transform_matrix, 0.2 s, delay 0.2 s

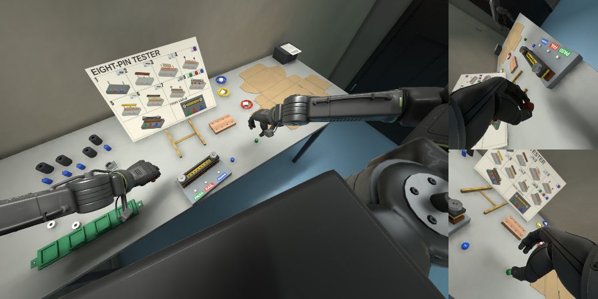R 412 -295 938, 0 0 -100, 98 20 0, 33, tips 12 16 104, 20 62 105, 6 62 105, -8 34 55, -18 33 50. L 396 119 910, 27 12 -96, -39 92 0, 8, tips 12 -30 104, 20 -54 106, 5 -48 105, -8 -34 49, -18 -33 44. Base. Camera 114 -27 1435, 47 -21 -86, -40 -92 0
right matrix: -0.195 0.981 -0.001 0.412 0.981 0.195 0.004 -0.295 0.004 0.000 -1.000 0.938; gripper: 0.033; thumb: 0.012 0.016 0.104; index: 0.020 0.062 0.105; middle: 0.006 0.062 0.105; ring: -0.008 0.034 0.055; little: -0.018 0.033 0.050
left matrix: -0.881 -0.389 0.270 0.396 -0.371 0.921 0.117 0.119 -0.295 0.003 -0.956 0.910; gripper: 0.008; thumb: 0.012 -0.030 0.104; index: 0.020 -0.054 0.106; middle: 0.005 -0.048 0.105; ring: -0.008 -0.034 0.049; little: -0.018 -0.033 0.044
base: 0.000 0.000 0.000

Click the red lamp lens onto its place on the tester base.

right matrix: -0.196 0.981 -0.001 0.413 0.981 0.196 0.005 -0.296 0.005 0.000 -1.000 0.937; thumb: 0.013 0.017 0.104; ring: -0.008 0.033 0.055
left matrix: -0.874 -0.406 0.267 0.354 -0.387 0.914 0.123 0.012 -0.294 0.004 -0.956 0.917; gripper: 0.000; thumb: 0.014 -0.040 0.101; index: 0.019 -0.046 0.103; middle: 0.005 -0.044 0.103; ring: -0.008 -0.034 0.048; little: -0.018 -0.034 0.043
